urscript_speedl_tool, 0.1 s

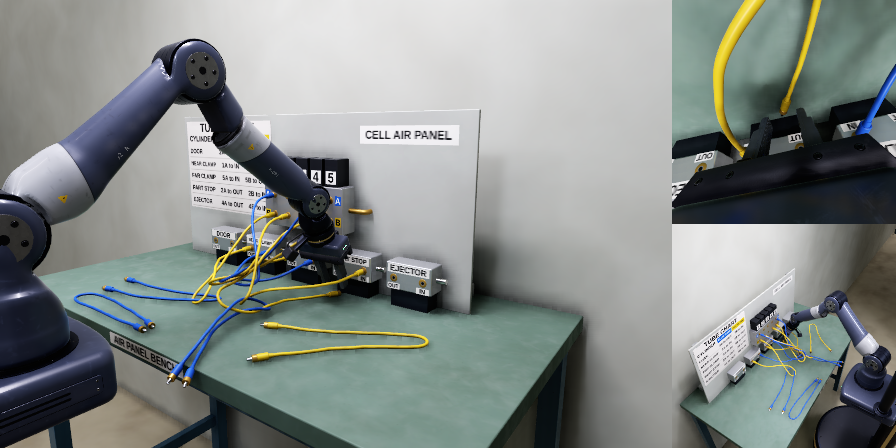R -6 347 1076, 23 90 36, -84 -1 54, 37. Base. Camera 390, 0 20 98, 100 1 0

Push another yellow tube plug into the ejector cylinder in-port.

speedl(in_tool([0.023, 0.011, 0.075, 0.01, 0.07, -0.08]), a=5)
rq_move(163)
set_base([0.000, 0.000, 0.00])
